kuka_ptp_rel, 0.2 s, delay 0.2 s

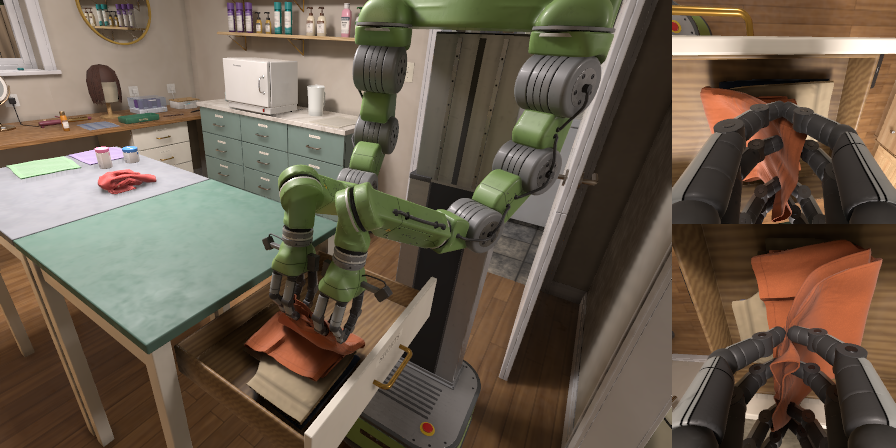R joints -9 -7 40 81 132 133 -38, 511 -122 152, 16 4 -99, -99 3 -15, 0, tips 18 -5 146, 18 11 146, -18 8 146, -18 -9 147. L joints -27 7 28 78 130 132 -23, 513 -15 152, 15 -4 -99, 99 -2 15, 0, tips 18 4 146, 18 -5 148, -18 -7 144, -18 8 146. Torso joints 717. Base. Camera 968 274 653, -75 -49 -45, -57 82 5

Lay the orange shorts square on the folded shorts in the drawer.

R: PTP_REL {A1 0.21, A2 3.93, A3 -2.12, A4 -4.32, A5 0.81, A6 -0.97, A7 0.21}
R: GRIP(0.0)
L: PTP_REL {A1 0.91, A2 3.62, A3 -2.27, A4 -4.07, A5 1.81, A6 -1.59, A7 0.42}
